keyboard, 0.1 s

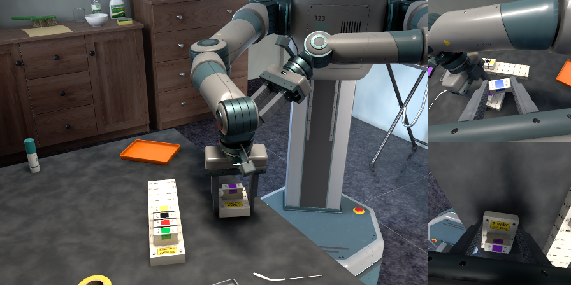R 38 587 883, -2 97 26, -100 0 -7, 70. L 64 422 971, -72 57 -40, -49 0 87, 47. Camera 614, -1 44 90, 100 1 0

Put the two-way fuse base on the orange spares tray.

R> a7 r13 w11 k1 e6 x10 L> x10
